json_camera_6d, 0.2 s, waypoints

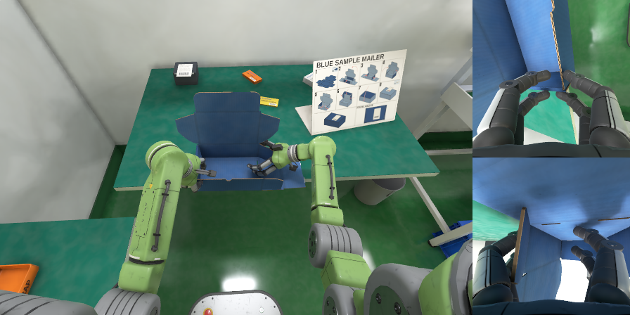R 76 7 853, -77 13 63, -31 79 -53, 70, tips 18 -43 147, 18 43 147, -18 43 146, -18 -44 146. L -133 56 744, 10 19 98, -21 96 -16, 18, tips 19 26 145, 18 -9 142, -18 -9 141, -18 16 144. Base. Camera 717, 0 -60 -80
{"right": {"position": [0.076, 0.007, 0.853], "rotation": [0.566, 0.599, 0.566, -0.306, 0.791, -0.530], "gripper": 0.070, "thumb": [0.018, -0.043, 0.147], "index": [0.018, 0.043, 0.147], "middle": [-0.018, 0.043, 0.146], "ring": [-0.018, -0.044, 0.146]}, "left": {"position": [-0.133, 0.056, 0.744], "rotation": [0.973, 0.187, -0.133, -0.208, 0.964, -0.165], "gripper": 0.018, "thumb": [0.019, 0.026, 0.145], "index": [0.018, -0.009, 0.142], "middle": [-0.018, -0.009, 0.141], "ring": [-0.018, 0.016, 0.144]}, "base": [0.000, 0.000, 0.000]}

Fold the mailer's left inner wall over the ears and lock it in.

{"right": {"position": [0.074, 0.020, 0.863], "rotation": [0.579, 0.584, 0.569, -0.301, 0.802, -0.516], "gripper": 0.072, "thumb": [0.018, -0.040, 0.147], "index": [0.018, 0.048, 0.148], "middle": [-0.018, 0.043, 0.146], "ring": [-0.018, -0.038, 0.146]}, "left": {"position": [-0.130, 0.056, 0.750], "rotation": [0.973, 0.187, -0.136, -0.208, 0.964, -0.165], "gripper": 0.020, "thumb": [0.019, 0.023, 0.145], "index": [0.018, -0.015, 0.144], "middle": [-0.018, -0.015, 0.145], "ring": [-0.018, 0.016, 0.145]}, "base": [0.000, 0.000, -0.001]}
